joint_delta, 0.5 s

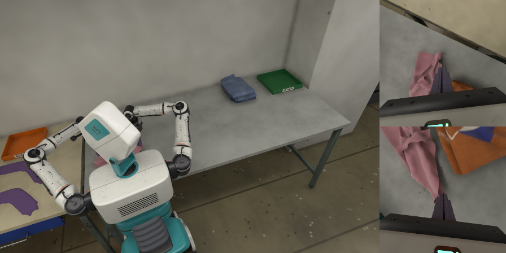R joints 112 26 -104 93 -71 85 11, 470 -102 863, 0 0 -100, 79 -62 0, 2. L joints 114 29 -111 86 112 -84 -12, 508 154 860, 0 0 -100, 90 44 0, 2. Torso joints 212. Base. Camera -654 -53 1936, 70 -25 -67, -40 -91 -8

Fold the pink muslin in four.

R535513526502516539438503 L547503509511521477449498
